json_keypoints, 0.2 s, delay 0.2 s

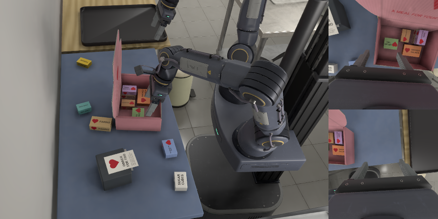R 427 -319 173, 34 3 -94, 9 -100 0, 91. L 470 67 123, 31 -1 -95, -1 -100 1, 80. Base. Camera 523 818 926, -10 -66 -74, -99 7 7
{"right": {"points": [386.3, -323.4, 285.9, 422.3, -264.1, 173.3, 432.3, -374.7, 173.1]}, "left": {"points": [432.3, 68.4, 236.8, 469.2, 17.4, 123.0, 470.0, 117.6, 122.4]}, "base": [0.0, 0.0, 0.000]}

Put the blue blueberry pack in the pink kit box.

{"right": {"points": [386.7, -323.3, 285.9, 422.7, -264.2, 173.3, 432.7, -374.8, 173.2]}, "left": {"points": [361.7, 136.0, 246.0, 402.3, 90.1, 131.4, 392.1, 189.7, 131.6]}, "base": [0.0, -0.1, 0.000]}
